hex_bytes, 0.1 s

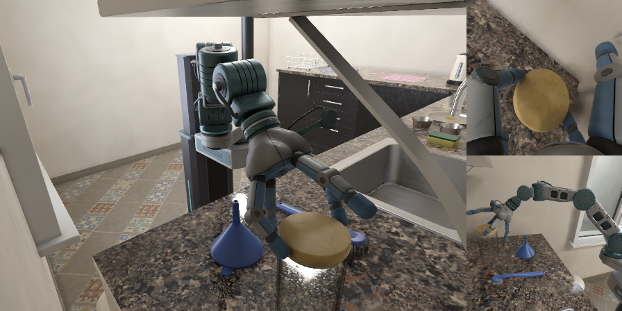R 105 273 344, 37 71 -60, -85 0 -53, 94, tips 0 -56 157, 108 0 150, 0 57 157, -110 0 149. Camera 450, -1 40 92, 100 3 0

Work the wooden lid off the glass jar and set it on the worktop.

8097FF7F67E280082081C8008008007DF80081280080080081A80080D
